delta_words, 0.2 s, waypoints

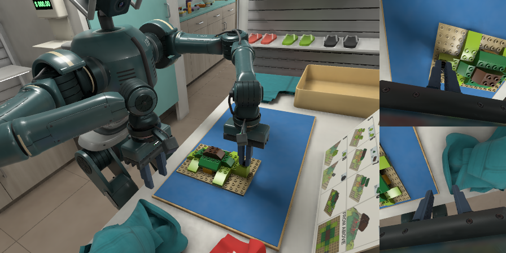R -117 401 425, 1 100 -1, -56 0 -83, 38. L 116 464 536, 0 100 1, -86 0 52, 8. Base. Camera 543, -5 53 85, 100 9 0

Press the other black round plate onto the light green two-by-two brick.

R right 0 L right 1 down 6 tipaway 0 close 8 B500500500
